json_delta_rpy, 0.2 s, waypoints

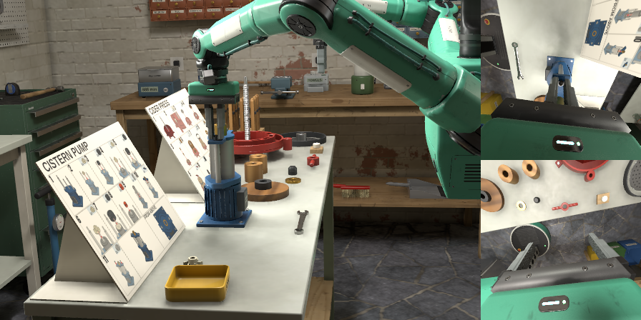R 432 -545 322, 0 0 -100, 0 -100 0, 110. L 641 74 231, 0 0 -100, 100 -6 0, 12. Base. Camera 294 1576 521, 19 -96 -23, -98 -18 -4

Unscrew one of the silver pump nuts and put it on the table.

{"right": {"position": {"x": -0.2, "y": -0.4, "z": -0.2}}, "left": {"position": {"x": -1.5, "y": -3.1, "z": 0.0}, "rotation": {"roll": -0.1, "pitch": 0.1, "yaw": 21.7}, "grip": 0.21}}
